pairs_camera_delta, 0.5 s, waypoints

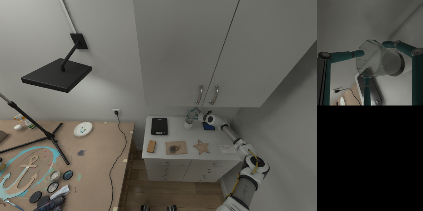R 319 79 1181, -31 -11 94, 6 99 14, 62, tips 0 -22 196, 44 13 200, -42 13 200. Base. Head 0 45. Camera 1948, -1 -70 -71

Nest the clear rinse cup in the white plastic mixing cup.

position x=-3 y=+12 z=+9 rotation rx=+1.2 ry=+1.1 rz=-1.7 grip=-15 thumb thumb_x=+0 thumb_y=+1 thumb_z=+0 index index_x=-26 index_y=-3 index_z=-4 middle middle_x=+26 middle_y=-3 middle_z=-4 | base forward=+0 left=+0 turn_left=+0.0 | head pan=+0.1 tilt=+0.0
